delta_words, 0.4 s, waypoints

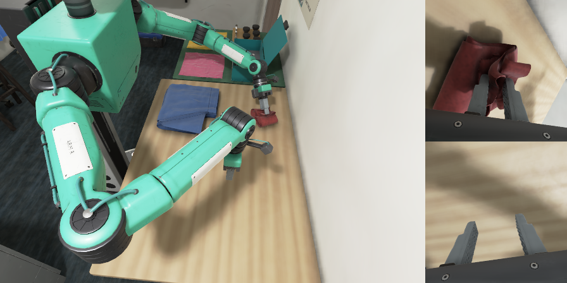R 73 635 408, 0 100 1, -9 1 -100, 52. L 270 759 808, 22 71 -67, 21 -71 -67, 20. Base. Camera 804, 2 77 63, 100 -3 0

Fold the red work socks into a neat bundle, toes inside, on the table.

R right 0 L left 3 up 6 away 7 B500500500
